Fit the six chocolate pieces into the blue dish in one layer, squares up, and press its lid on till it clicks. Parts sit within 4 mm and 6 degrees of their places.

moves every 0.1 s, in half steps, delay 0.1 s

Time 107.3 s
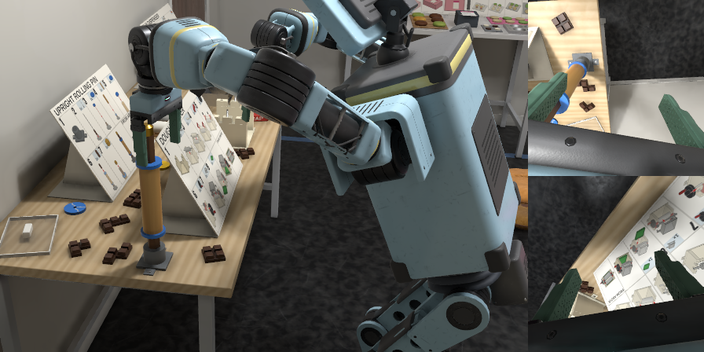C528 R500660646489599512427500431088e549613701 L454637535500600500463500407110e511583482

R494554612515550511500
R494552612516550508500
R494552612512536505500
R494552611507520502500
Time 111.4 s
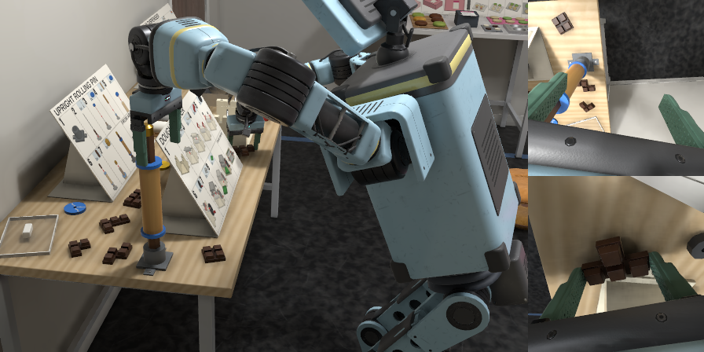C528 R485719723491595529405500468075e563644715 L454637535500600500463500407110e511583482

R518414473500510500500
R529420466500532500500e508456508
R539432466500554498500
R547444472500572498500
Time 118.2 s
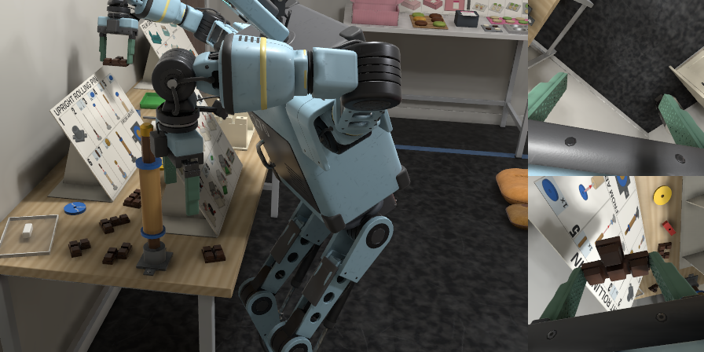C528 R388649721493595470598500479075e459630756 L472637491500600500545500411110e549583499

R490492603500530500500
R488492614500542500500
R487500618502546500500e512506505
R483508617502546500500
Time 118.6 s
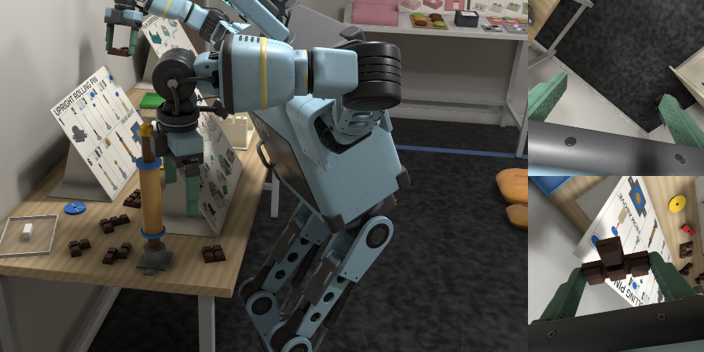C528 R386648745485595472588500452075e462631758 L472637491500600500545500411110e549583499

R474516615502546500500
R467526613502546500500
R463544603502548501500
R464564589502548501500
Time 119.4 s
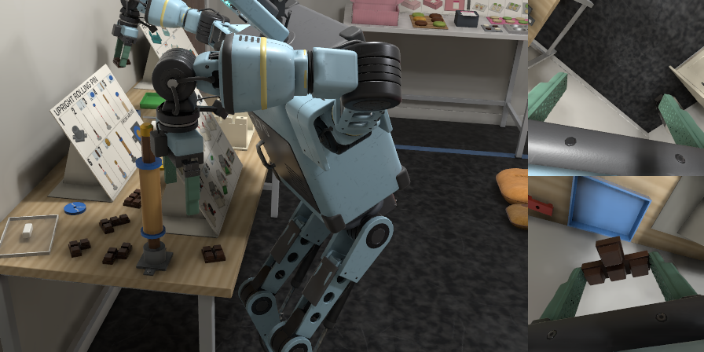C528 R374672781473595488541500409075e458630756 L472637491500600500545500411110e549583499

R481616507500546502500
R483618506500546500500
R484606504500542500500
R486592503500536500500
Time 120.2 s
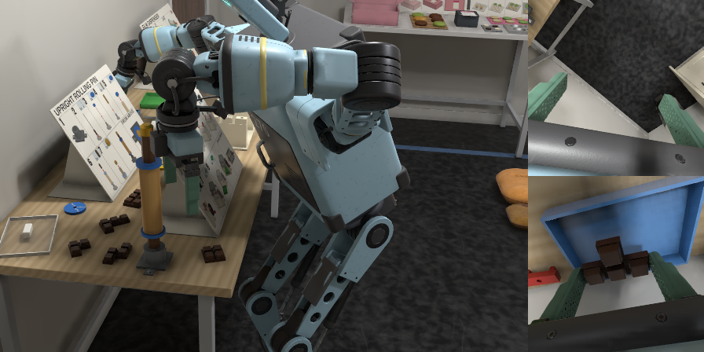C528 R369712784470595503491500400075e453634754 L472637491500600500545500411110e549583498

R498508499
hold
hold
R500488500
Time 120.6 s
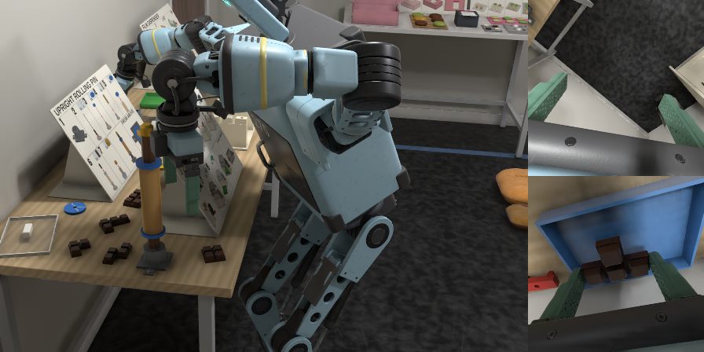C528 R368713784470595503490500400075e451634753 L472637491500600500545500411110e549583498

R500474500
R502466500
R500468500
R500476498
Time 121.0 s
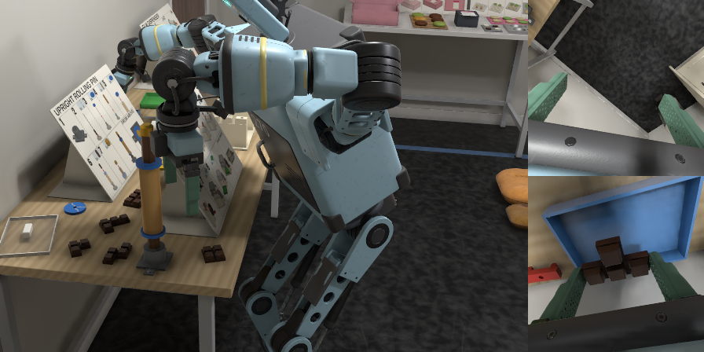C528 R368708784469595503490500400075e454634754 L472637491500600500545500411110e549583498

R500486500502500500500
R500492500
hold
R500500500
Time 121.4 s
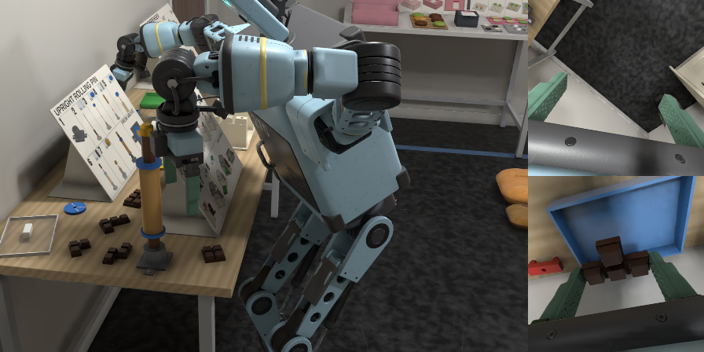C528 R368705783469595504490501400075e455633755 L472637491500600500545500411110e549583498

hold
R498502500
R491506498
R483512498
R475520498
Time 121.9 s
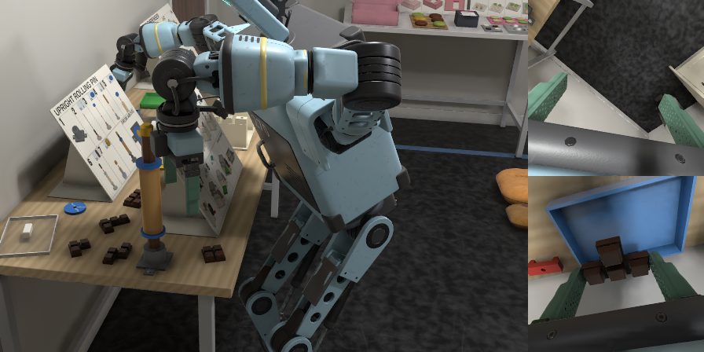C528 R368706783469595503490501400075e454633754 L472637491500600500545500411110e549583498

R470524497500500502500
R473526498
R478524501
R485520499
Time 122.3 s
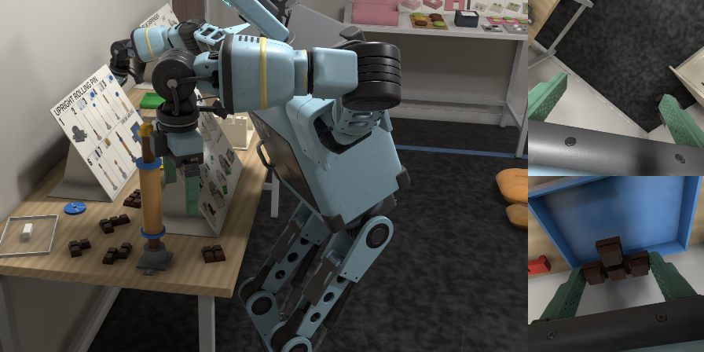C528 R362711783469595503490501400075e445635749 L472637491500600500545500411110e549583498

R492516500
R498512500
R500510500
R500512500
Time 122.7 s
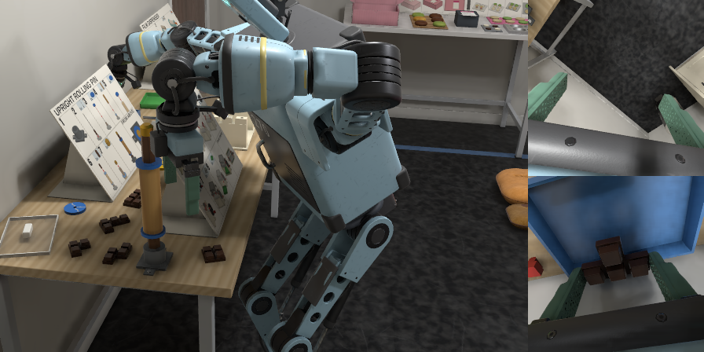C528 R360714783469595504490501400075e441638746 L472637491500600500545500411110e549583498

R500514500
R500516500
R500516500
R500516500
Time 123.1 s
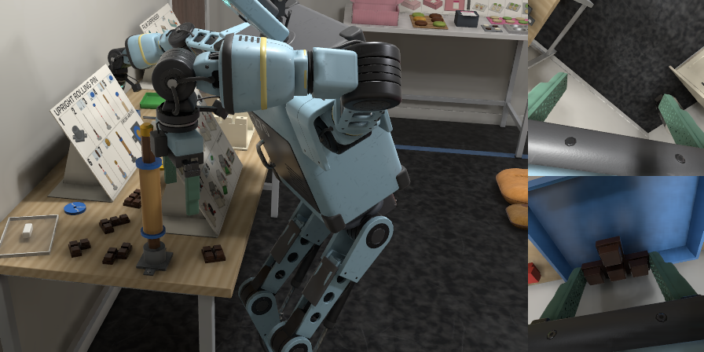C528 R360718783469595504490501400075e440639745 L472637491500600500545500411110e549583498

R500514500
R500512498
R498510500
R498508500
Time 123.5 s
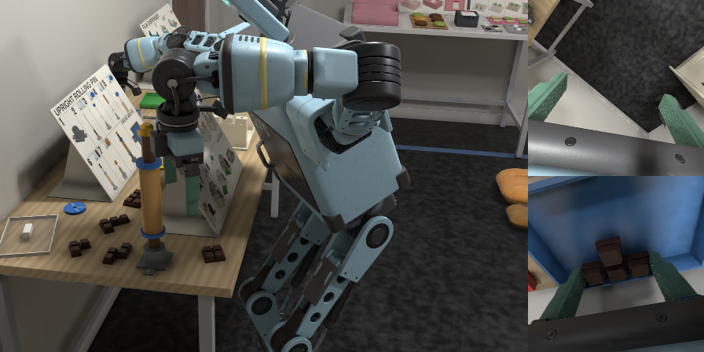C528 R360721783469595504490501400075e438641743 L472637491500600500545500411110e549583498

R500506500
hold
hold
hold
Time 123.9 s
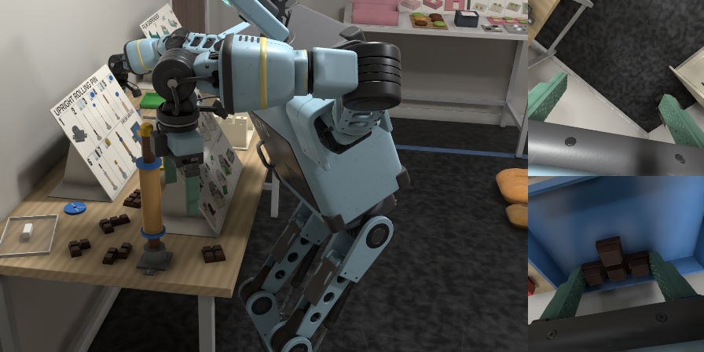C528 R360722783469595504490501400075e438642743 L472637491500600500545500411110e549583498

R498500500498498500510
R498500500498498500506
hold
hold
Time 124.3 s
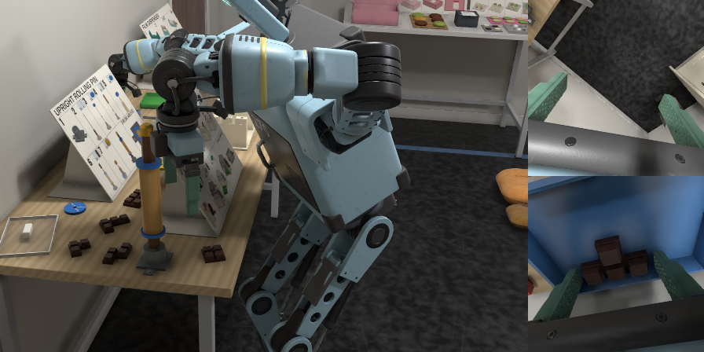C528 R359722783469595503491500400085e437643742 L472637491500600500545500411110e549583498

R502490500
R502470501
R508444498500492500500
R519424491500476500500
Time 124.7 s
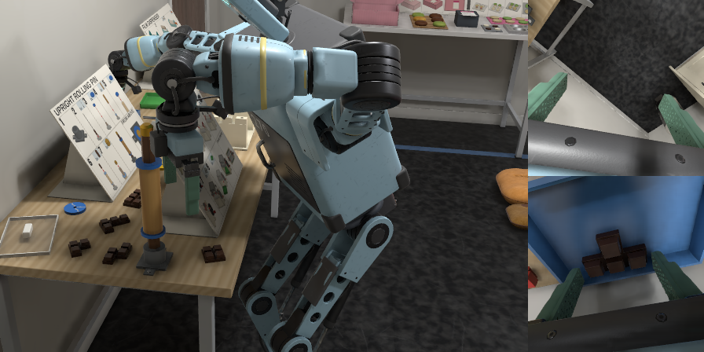C528 R360716783469595502494500400081e441638746 L472637491500600500545500411110e549583498

R532412486500456498500
R542404480501434496500
R552402475501420496500
R559404472500416498500
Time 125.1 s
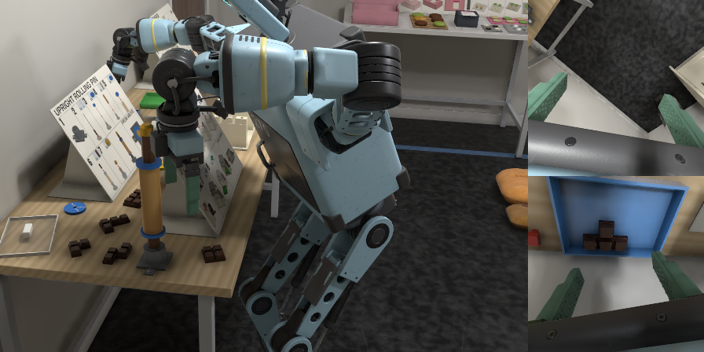C528 R367698780472596492531501405081e451633753 L472637491500600500545500411110e549583498

R569412469500416498500
R580422464501414496500e552498520
R591438460501414496500e560506521
R600454455501416498500
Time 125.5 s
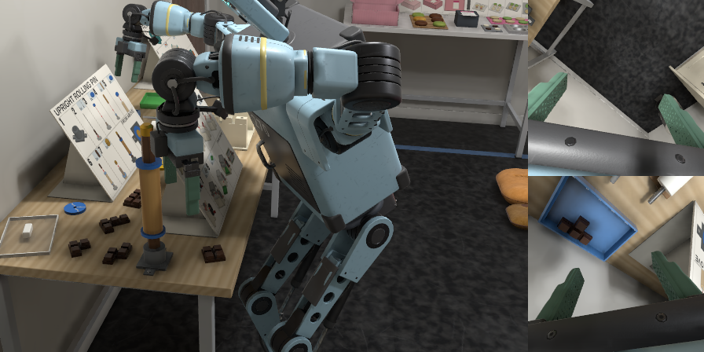C528 R383679773484596479581501441081e463631758 L472637491500600500545500411110e549583498

R606472452501416498500
R607488450503416497500
R603502442502414500500
R595518432502414500500
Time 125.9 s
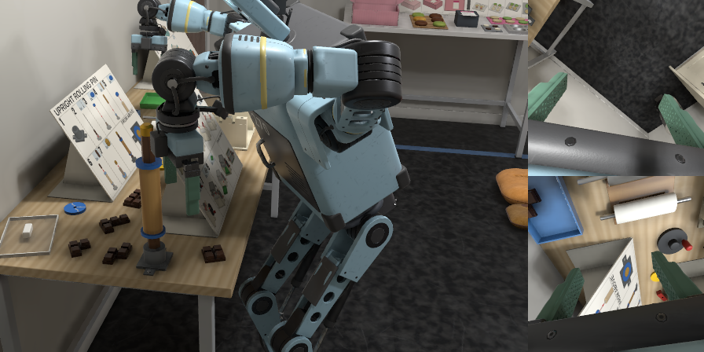C528 R406674762499597477600501500081e480632762 L472637491500600500545500411110e549582498

R581534425501416498500
R565548419501416498500
R550560416502414500500
R535566414502416501500
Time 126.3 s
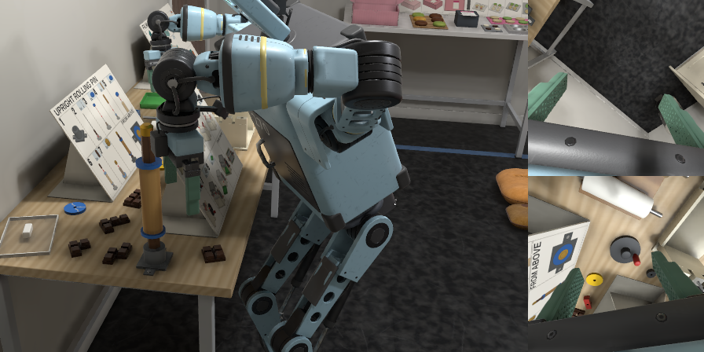C528 R422682746512598484580500560081e492631763 L472637491500600500545500411110e549582498

R524564410500416502500e477502499
R515558406500416502500e458508498
R505548400499418502500e437504494
R500536395499418502500e420498490
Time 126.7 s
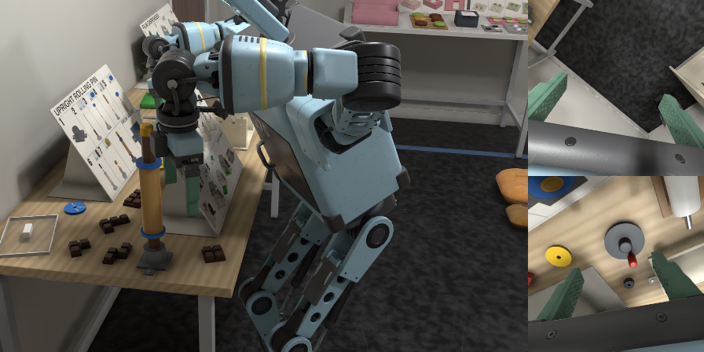C528 R426696726517598495528500596081e487631763 L472637491500600500545500411110e549583498

R491524395499418504500e410502485
R483514393499418504500e395506474
R478506392499418502500e386508461
R475502389497418503500
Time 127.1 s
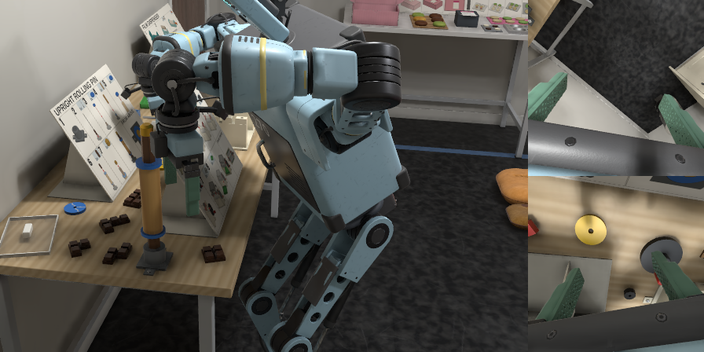C528 R424700702514599506465500594081e467632759 L472637491500600500545500411110e549583498

R475502389497418503500
R474500389497418503500
R474500389496418501500
R474500389494418501500e407502413
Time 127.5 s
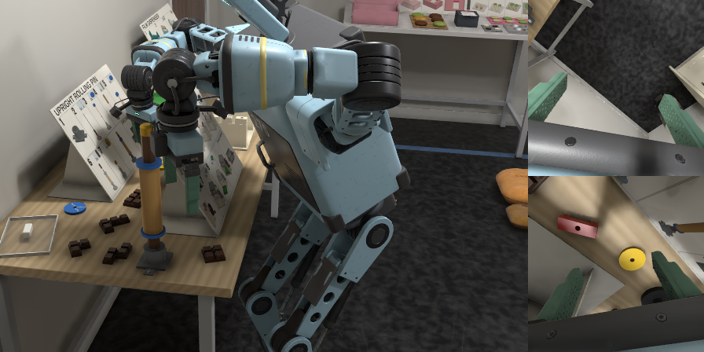C528 R418700678507599511416500555081e441633746 L472637491500600500545500411110e549583499

R475500389494418501500e417496409
R475498387494418501500
R475500387494418499500
R475500387496418499500
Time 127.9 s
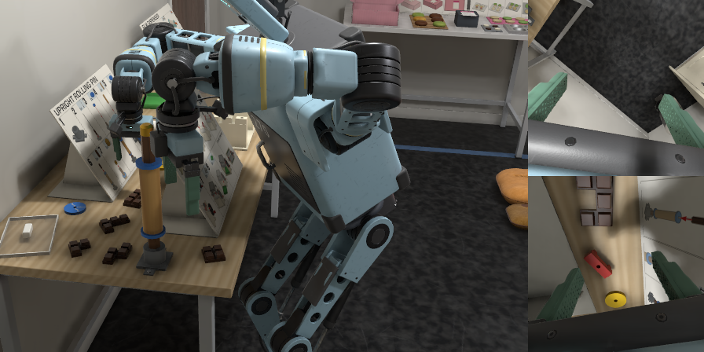C528 R413700653500600510400500495081e422634726 L472637491500600500545500411110e549583499

R477500386496418499500
R477500386495418497500
R477500388495418497500e472498402
R477500386495418497500e479496402
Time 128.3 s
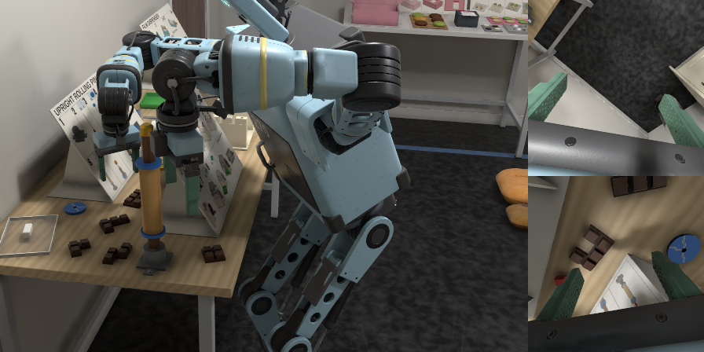C528 R407700625496600505428501431081e410634698 L472637491500600500545500411110e549583499

R477500386495416497500e485498403
R479504388497416495500
R477506388497418497500
R476514391497418497500
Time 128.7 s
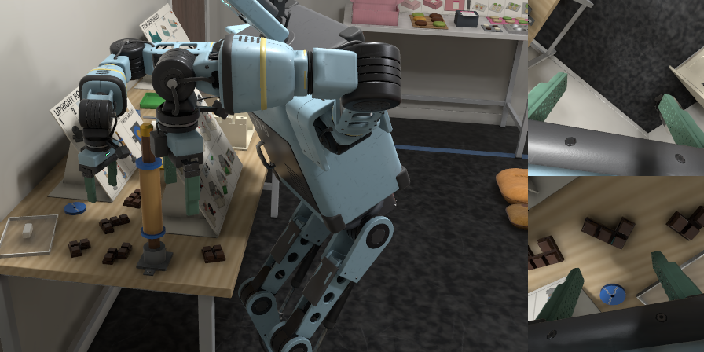C528 R402701603497600502475501403081e408635681 L472637491500600500545500411110e549583499

R476526401497422497500
R478536415497430497500
R483542438500444498500
R486542458500462500500
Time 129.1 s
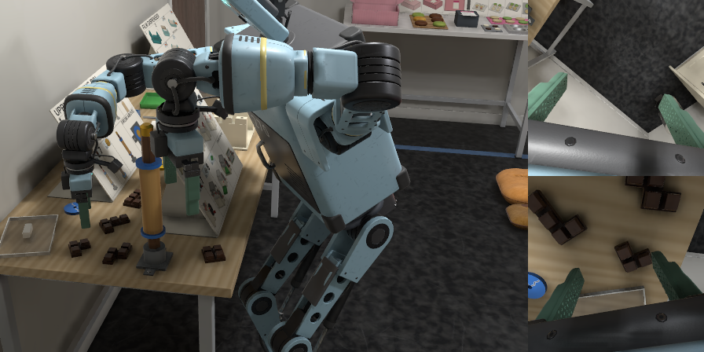C528 R397707582500600500530500405081e410639659 L472637491500600500545500411110e549583499

R488536476500480500500
R491524488498492500500
R497512495
R498504499
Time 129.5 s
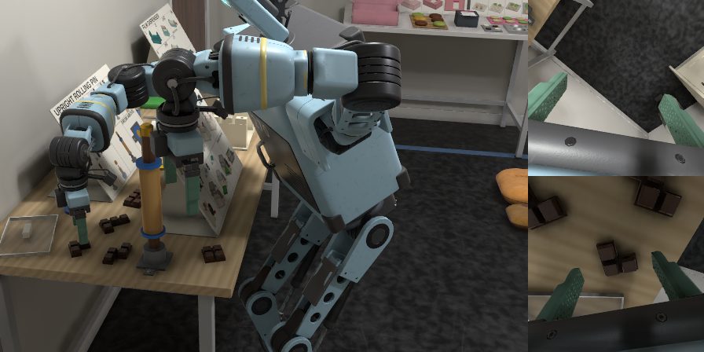C528 R395713577500600500543500410081e414643651 L472637491500600500545500411110e549583499

hold
R500500500
hold
R498504499500500500481
R491510496
R488518493
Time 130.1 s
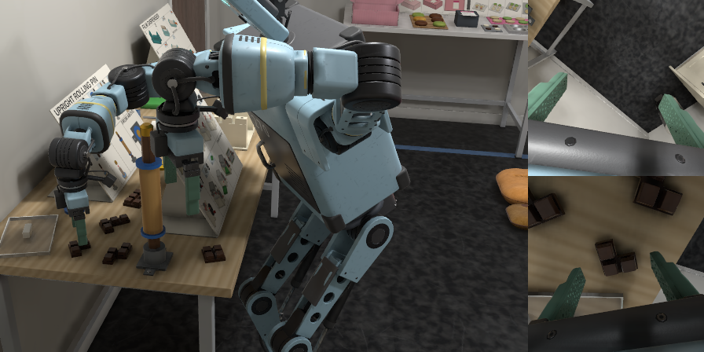C528 R395714577500600500543500410071e414644651 L472637491500600500545500411110e549583498

R486524491502500500500
R488528493
R495528495
R498522499
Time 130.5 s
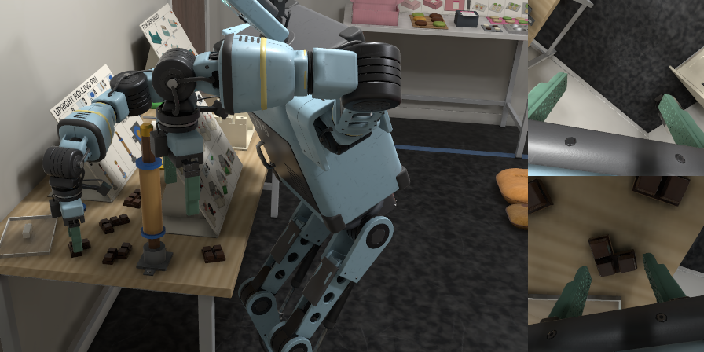C528 R392720575500600501543501410062e416648646 L472637491500600500545500411110e549583498

R500518500
R500514500
R500508500
hold
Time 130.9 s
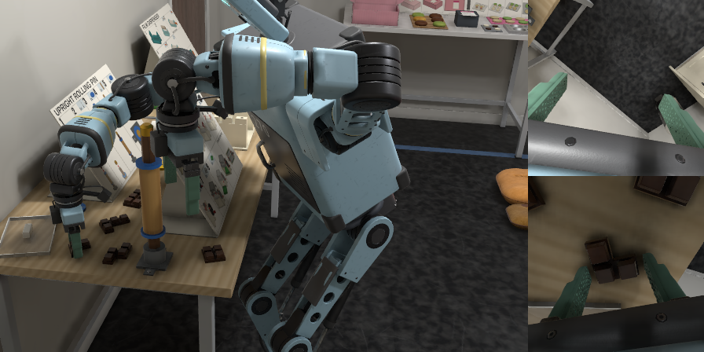C528 R392723575500600501544501410062e417649645 L472637491500600500545500411110e549583499

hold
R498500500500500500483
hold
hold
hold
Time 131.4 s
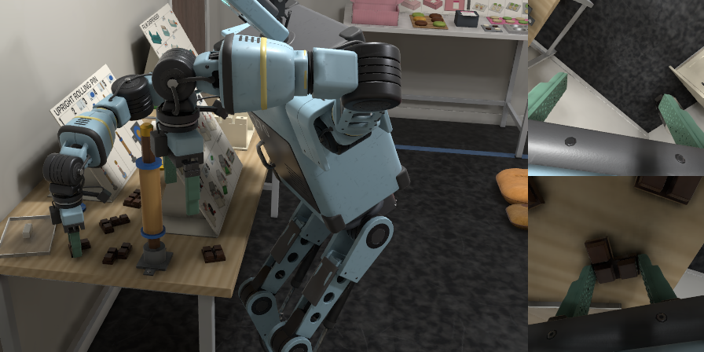C528 R392723575500600501544501410050e417649645 L472637491500600500545500411110e549583499

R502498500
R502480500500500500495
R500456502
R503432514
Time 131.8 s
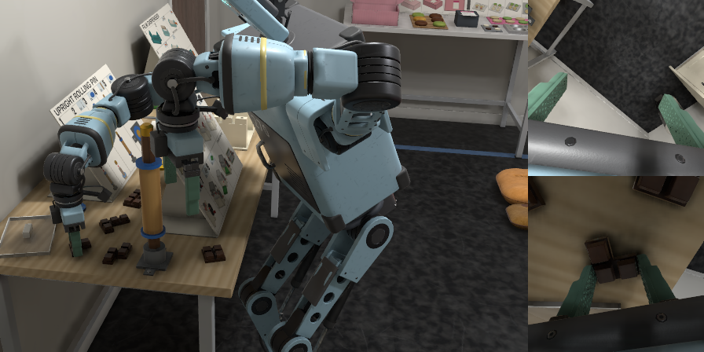C528 R392722575500600501544501410050e417648646 L472637491500600500545500411110e549583498

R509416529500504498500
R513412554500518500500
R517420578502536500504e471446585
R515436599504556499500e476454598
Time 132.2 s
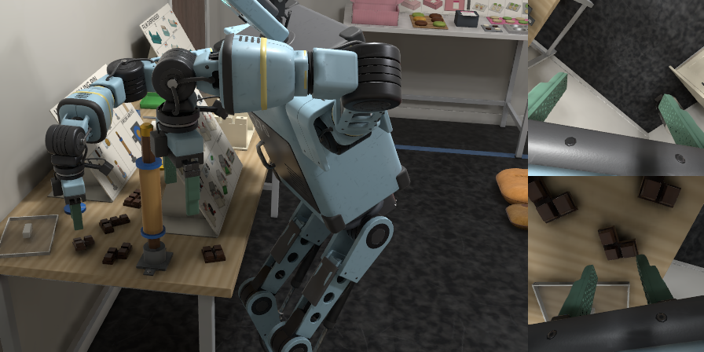C528 R394705581499600500538500408045e411639656 L472637491500600500545500411110e549583498

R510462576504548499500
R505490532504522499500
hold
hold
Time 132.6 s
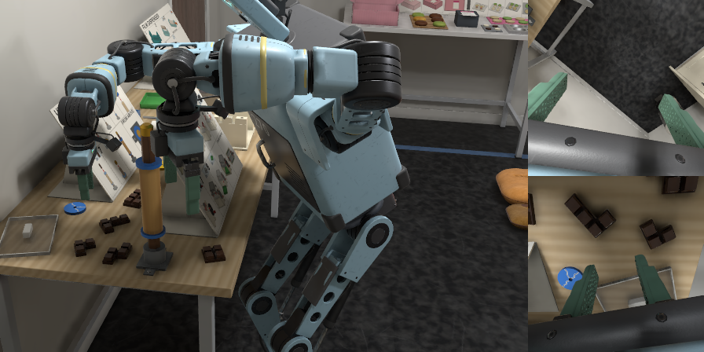C528 R396696596499600502509502400045e408633671 L472637491500600500545500411110e549583498

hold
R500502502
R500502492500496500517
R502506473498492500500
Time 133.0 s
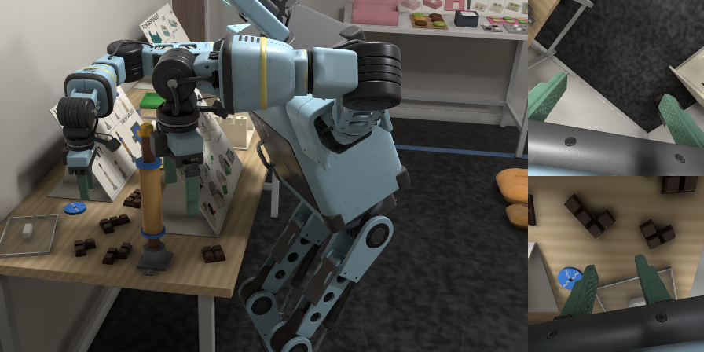C528 R396696596500600502509502400045e408633670 L472637491500600500545500411110e549583498

R503514452498484500500
R503524436498476499500
R505538433498474499500
R505554443498474500500
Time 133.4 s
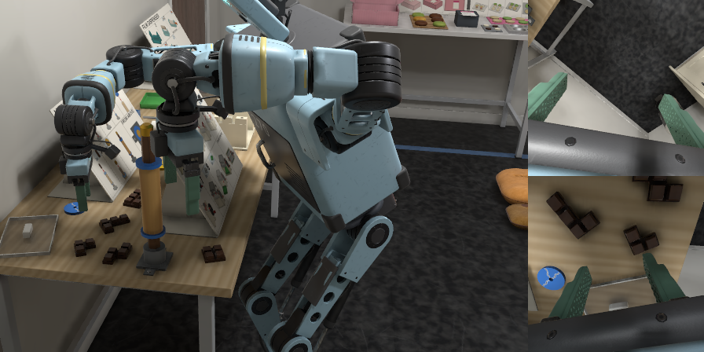C528 R397699586500600501521501402062e410635661 L472637491500600500545500411110e549583499

R501558463498476500500
R500550482498484500500
R501538494498492500500
R500524498
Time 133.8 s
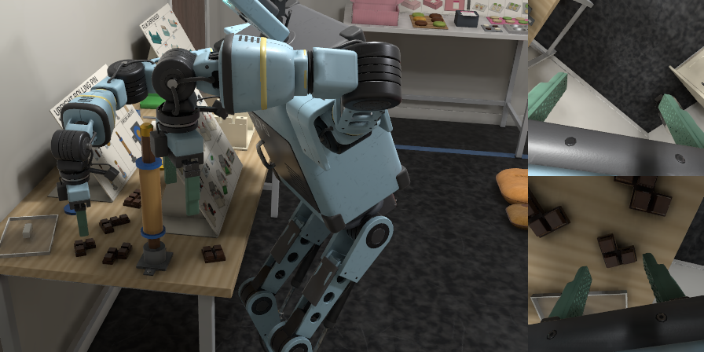C528 R397710577500600500537500407062e413641652 L472637491500600500545500411110e549583498

R500514500
hold
hold
hold
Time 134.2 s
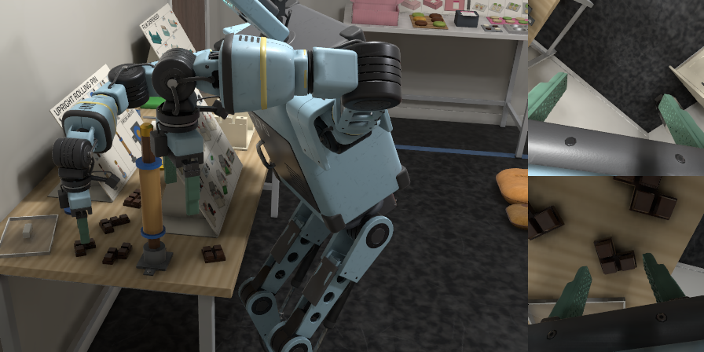C528 R397714577500600500538500408062e414643651 L472637491500600500545500411110e549583498

R496506499
R491514496
R491522496
R491524496
R493526498
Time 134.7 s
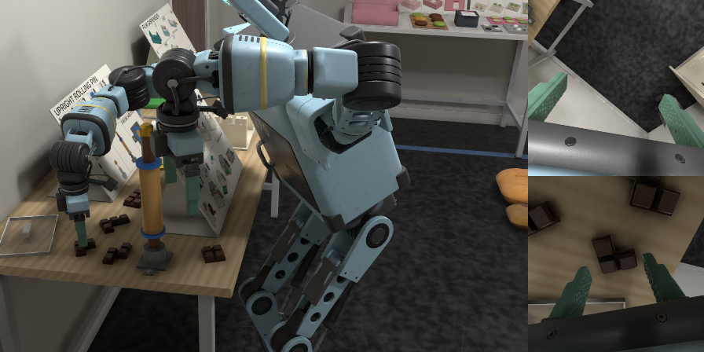C528 R396716577500600500538500408062e414645650 L472637491500600500545500411110e549583498

R498524499
R500520500
R500516500
R500510500
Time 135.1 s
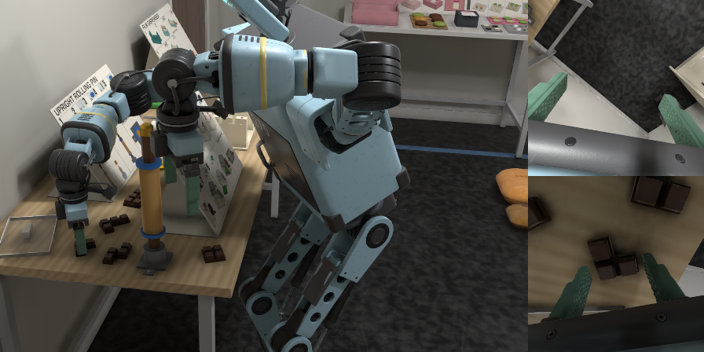C528 R395722576500600500538500408062e416648648 L472637491500600500545500411110e549583498

R500506500
hold
hold
hold
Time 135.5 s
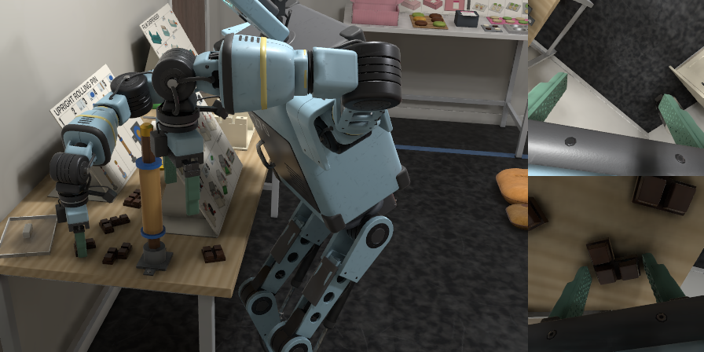C528 R395723576500600500538500408062e416649648 L472637491500600500545500411110e549583498

R500498498500500500481
hold
R500500500
hold
hold
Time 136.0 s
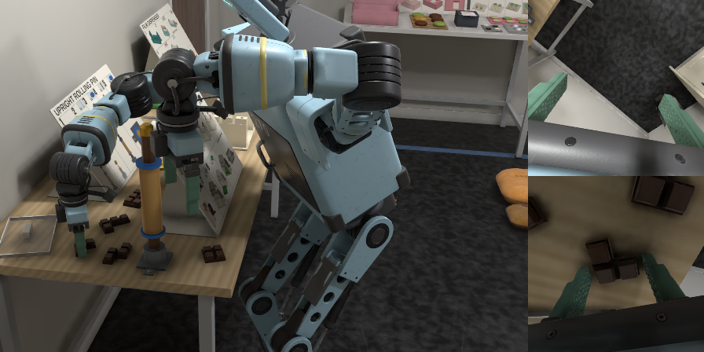C528 R395723576500600500538500408058e416649648 L472637491500600500545500411110e549583498

hold
hold
hold
R500488500500500500493
R500468500500500500504
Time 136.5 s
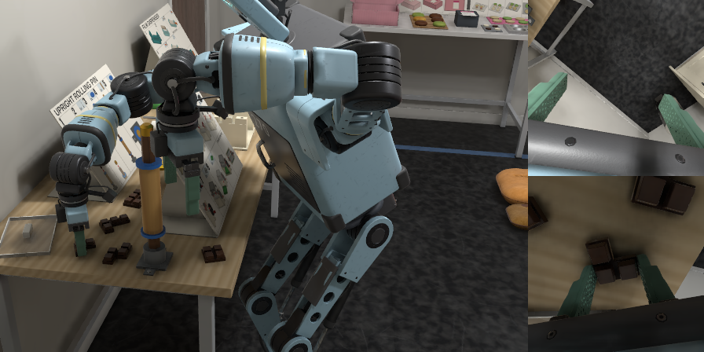C528 R395723576500600500538500408049e416649648 L472637491500600500545500411110e549583498

R501444506500508500500
R505424519502522500500
R508414543504540499500
R511420571504560499500
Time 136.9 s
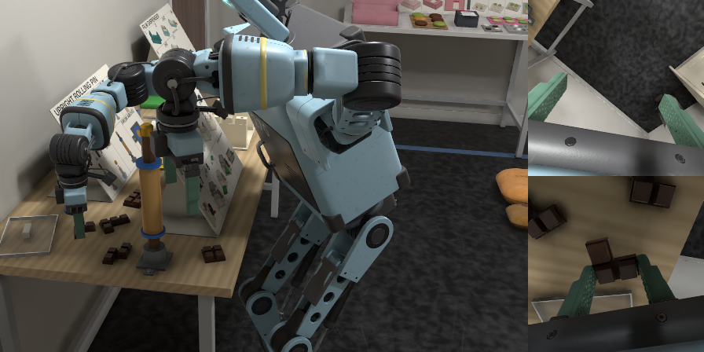C528 R396707581500600501522501402049e412640655 L472637491500600500545500411110e549583498

R513434596506572501500
R512448612506574499500e480462607
R513460616506574499500
R512468618505576497500
